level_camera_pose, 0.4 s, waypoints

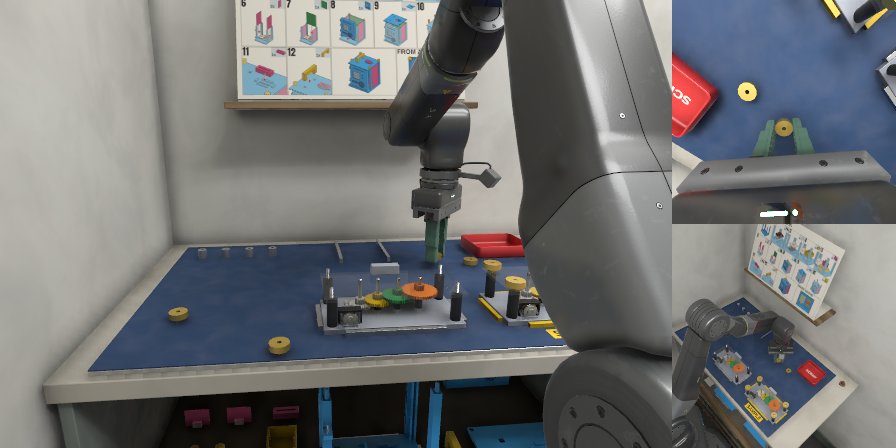R 179 239 716, 0 100 0, -57 0 -82, 24. Base. Camera 1074, 0 25 97, 100 0 0
R545560429500600500443500418024 B500500500

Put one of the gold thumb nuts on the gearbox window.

R544553416500600500516500401000
